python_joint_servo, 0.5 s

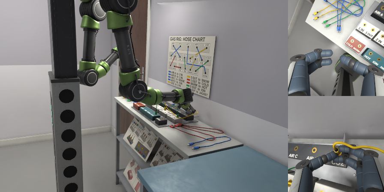R joints -10 6 78 64 -57 52, 621 -19 902, 64 28 -71, 20 -96 -19, 0, tips 0 -6 128, 12 13 133, -12 -1 127. L joints 26 -14 141 27 -110 100, 358 339 1060, 11 33 -94, 48 -84 -24, 16, tips 0 17 129, 12 -16 131, -12 -16 130. Torso joints 744. Base. Camera -215 -1117 1334, 41 88 -24, 91 -42 3
right.servo_j([-0.174, 0.108, 1.370, 1.111, -0.997, 0.909])
right.gripper.move(0.000)
right.move_thumb(0.000, -0.006, 0.128)
right.move_index(0.012, 0.013, 0.133)
right.move_middle(-0.012, -0.001, 0.127)
left.servo_j([0.447, -0.250, 2.460, 0.477, -1.914, 1.754])
left.gripper.move(0.016)
left.move_thumb(0.000, 0.017, 0.129)
left.move_index(0.012, -0.016, 0.131)
left.move_middle(-0.012, -0.016, 0.130)
torso.move(0.744)
base.move(0.000, 0.000, 0.000)

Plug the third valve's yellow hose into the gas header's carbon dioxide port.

right.servo_j([-0.189, 0.130, 1.368, 1.006, -1.025, 1.012])
right.move_thumb(0.000, 0.007, 0.118)
right.move_index(0.012, -0.006, 0.122)
right.move_middle(-0.012, -0.007, 0.124)
left.servo_j([0.446, -0.249, 2.458, 0.476, -1.912, 1.754])
left.move_index(0.012, -0.017, 0.130)
left.move_middle(-0.012, -0.016, 0.131)
